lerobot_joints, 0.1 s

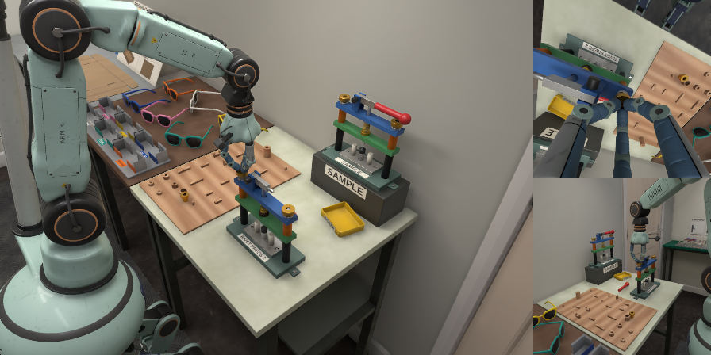R joints 12 -5 114 3 60 -97, 346 -74 207, 0 0 -100, 11 99 0, 5, tips 0 -10 147, 9 6 147, -9 6 147. Torso joints 192. Base. Camera -127 -754 813, 50 61 -61, 78 -63 0
{"j1.pos": 12.3, "j2.pos": -4.8, "j3.pos": 114.4, "j4.pos": 2.5, "j5.pos": 60.3, "j6.pos": -97.3, "grip.pos": 4, "thumb_x.pos": 0.0, "thumb_y.pos": -10.4, "thumb_z.pos": 146.7, "index_x.pos": 8.8, "index_y.pos": 5.8, "index_z.pos": 146.7, "middle_x.pos": -8.9, "middle_y.pos": 5.8, "middle_z.pos": 146.6, "t1.pos": 192.3, "forward.pos": 0.0, "left.pos": 0.0, "turn_left.pos": 0.0}

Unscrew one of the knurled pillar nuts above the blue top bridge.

{"j1.pos": 12.3, "j2.pos": -4.5, "j3.pos": 114.9, "j4.pos": 2.4, "j5.pos": 59.5, "j6.pos": -127.7, "grip.pos": 8, "thumb_x.pos": 0.0, "thumb_y.pos": -13.4, "thumb_z.pos": 148.1, "index_x.pos": 12.7, "index_y.pos": 4.8, "index_z.pos": 147.7, "middle_x.pos": -10.3, "middle_y.pos": 9.1, "middle_z.pos": 148.2, "t1.pos": 192.1, "forward.pos": 0.0, "left.pos": 0.0, "turn_left.pos": 0.0}
